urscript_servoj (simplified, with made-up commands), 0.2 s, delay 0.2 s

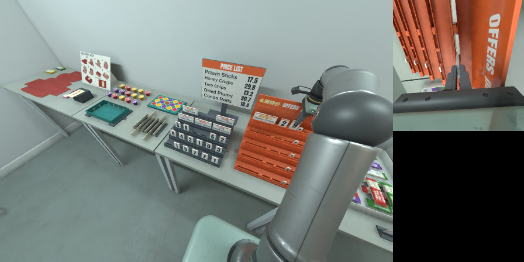R joints -6 32 -20 73 12 72 -105, 640 -71 252, 8 0 -100, 100 0 8, 5. Torso joints 532. Base. Camera 5 183 683, 62 29 -73, 42 -91 0
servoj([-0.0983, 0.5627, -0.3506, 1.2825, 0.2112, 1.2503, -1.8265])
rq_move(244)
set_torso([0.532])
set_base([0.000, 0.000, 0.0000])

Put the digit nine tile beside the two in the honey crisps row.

servoj([-0.0985, 0.5635, -0.3481, 1.3014, 0.2117, 1.2285, -1.8278])
rq_move(255)
